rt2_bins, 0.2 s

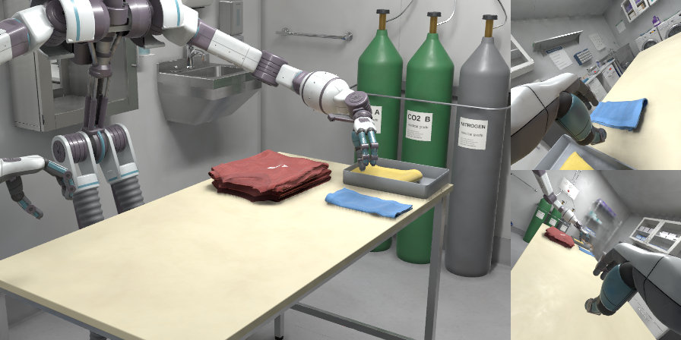R 576 -608 184, 17 46 -87, 30 82 50, 60, tips 21 18 153, 30 98 155, 6 98 155. L 802 400 104, 35 -33 -88, -65 59 -48, 58, tips 21 -19 153, 29 -97 155, 6 -97 154. Base. Camera 2036 -1505 764, -64 71 -29, 74 67 0

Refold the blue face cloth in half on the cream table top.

0 128 128 128 128 128 128 126 128 128 128 128 128 128 128 128 128 140 121 128 136 138 150 132 128 128 128 128 128 128 128 128 128 128 128 128
